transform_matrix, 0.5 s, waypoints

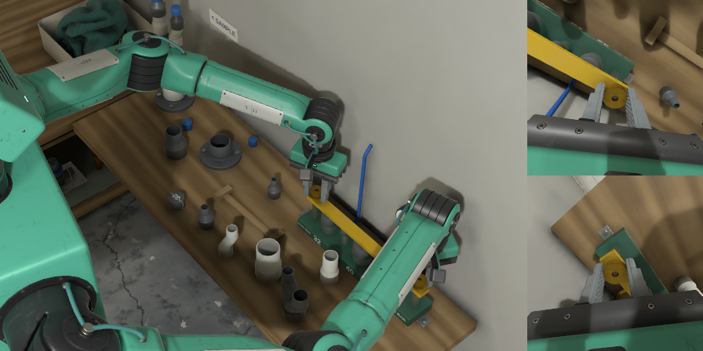R 753 -134 864, 0 1 -100, -97 26 0, 30. L 696 165 864, -1 -1 -100, -54 84 0, 29. Base. Camera 49 -853 2190, 31 61 -73, 89 -46 -1
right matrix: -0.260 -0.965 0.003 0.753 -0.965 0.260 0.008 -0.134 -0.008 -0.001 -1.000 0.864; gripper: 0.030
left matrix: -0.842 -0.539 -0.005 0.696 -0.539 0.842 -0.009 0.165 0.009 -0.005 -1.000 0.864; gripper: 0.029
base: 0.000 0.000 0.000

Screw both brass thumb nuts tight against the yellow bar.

right matrix: -0.839 -0.545 0.007 0.754 -0.545 0.839 0.006 -0.133 -0.009 0.001 -1.000 0.864; gripper: 0.000
left matrix: -0.989 0.146 0.000 0.696 0.146 0.989 -0.009 0.166 -0.001 -0.009 -1.000 0.864; gripper: 0.000
